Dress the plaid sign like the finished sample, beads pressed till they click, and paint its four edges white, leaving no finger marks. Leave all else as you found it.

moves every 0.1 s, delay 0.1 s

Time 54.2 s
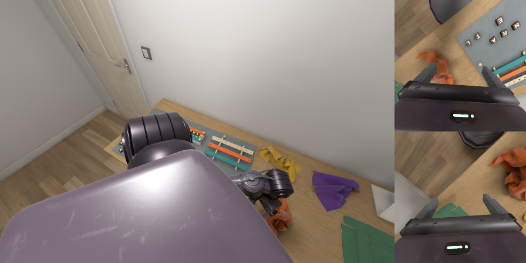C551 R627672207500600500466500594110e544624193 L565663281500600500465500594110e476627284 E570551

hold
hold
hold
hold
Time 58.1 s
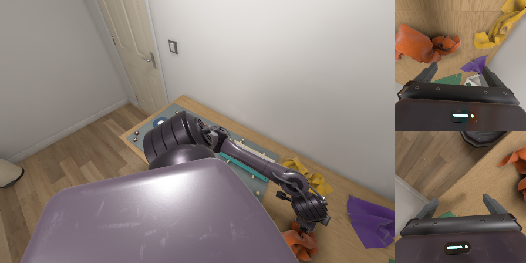C550 R623673192500600500477500597110e539624188 L615657277560580502558455568110e516608332 E577549

L491513562509512510500e506455534
L484510572507508512500e500455531
L477506578506504514500e496456527
L471500580504499516500e493458523
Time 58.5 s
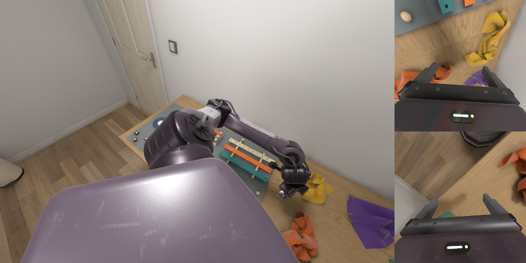C550 R622673192500600500477500597110e539624188 L610663306547588504575458551110e518588348 E577549

L465495578502495516500e490462518
L460491574501492515500e485467515
L457488566499490514500e484470512
L456486557498488513500e482474510
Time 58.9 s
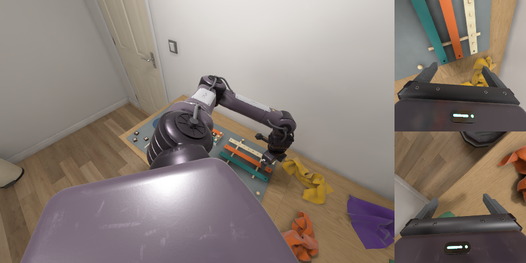C550 R623673192500600500477500597110e539624187 L594661340525597509578475557110e511571357 E577549

L457485547497488511500e483480507
L460486537496488510500e484484505
L464487529495488508500e487488503
L469488521495490506500e488489503
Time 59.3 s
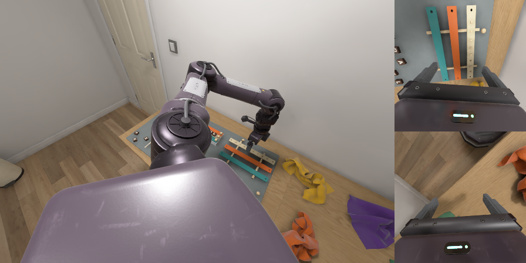C550 R623673192500600500477500597110e540625187 L576655360507600506569491572110e503561360 E577549

L474491515496492505500
L481493510497494504500
L489495505498496502500
L495497501
